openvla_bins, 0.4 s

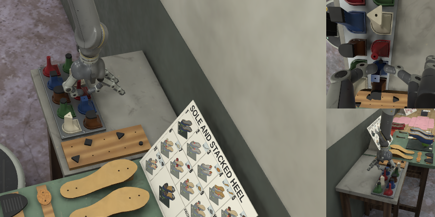R -273 -53 1863, -18 64 75, 92 -17 36, 14, tips 0 -20 158, 30 120 161, 0 18 160, -30 124 157. Base. Camera 1437, 12 -66 -74

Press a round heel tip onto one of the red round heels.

128 130 129 129 128 129 25 128 128 128 128 129 127 128 128 128 128 128 128 128 128 128
